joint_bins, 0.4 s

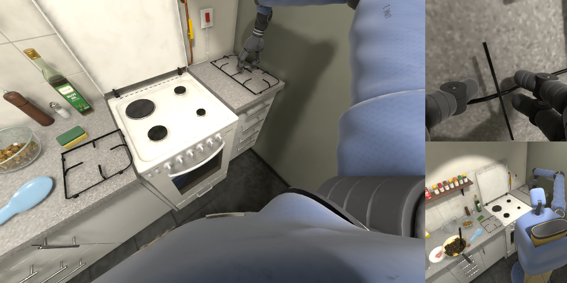R joints 112 36 -132 60 -70 39 22, 953 -479 35, -1 18 -98, -2 98 18, 38, tips 0 -31 177, 15 29 179, -15 30 178. Torso joints 589. Base. Camera 127 -26 514, 55 -15 -82, -27 -96 0

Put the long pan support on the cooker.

128 128 128 128 128 128 128 0 128 147 122 128 114 124 128 114 124 128 128 128 128
